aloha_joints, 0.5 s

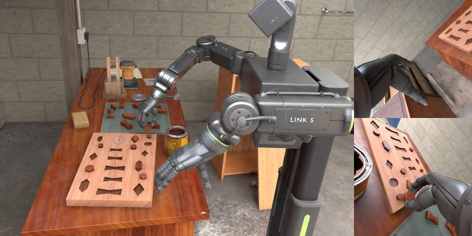R joints 97 66 -111 124 63 -44 35, 467 -191 78, 0 -1 -100, 83 56 -1, 24, tips 13 21 104, 20 57 105, 5 57 105, -9 36 47, -18 35 43. L joints 46 127 -40 123 112 -50 9, 353 446 272, 0 0 -100, -100 0 0, 81, tips 13 10 103, 18 -89 104, 3 -90 105, -11 -90 102, -24 -88 86. Torso joints 789. Base. Camera 393 1040 720, -3 -90 -44, -100 1 4
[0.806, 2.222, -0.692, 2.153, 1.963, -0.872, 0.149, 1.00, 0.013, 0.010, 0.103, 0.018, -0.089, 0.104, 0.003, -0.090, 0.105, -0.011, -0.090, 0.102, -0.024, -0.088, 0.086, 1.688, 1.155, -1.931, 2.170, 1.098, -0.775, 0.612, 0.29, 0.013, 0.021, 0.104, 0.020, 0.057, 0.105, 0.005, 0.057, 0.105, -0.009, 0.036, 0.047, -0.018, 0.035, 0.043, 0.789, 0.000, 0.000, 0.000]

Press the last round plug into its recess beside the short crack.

[0.809, 2.223, -0.696, 2.155, 1.963, -0.869, 0.148, 1.00, 0.013, 0.010, 0.103, 0.018, -0.089, 0.104, 0.003, -0.090, 0.105, -0.011, -0.090, 0.102, -0.024, -0.088, 0.086, 1.593, 0.975, -1.922, 2.196, 0.858, -0.826, 0.918, 0.11, 0.014, 0.033, 0.101, 0.019, 0.050, 0.104, 0.005, 0.052, 0.104, -0.009, 0.036, 0.047, -0.018, 0.034, 0.044, 0.789, 0.000, 0.000, 0.000]
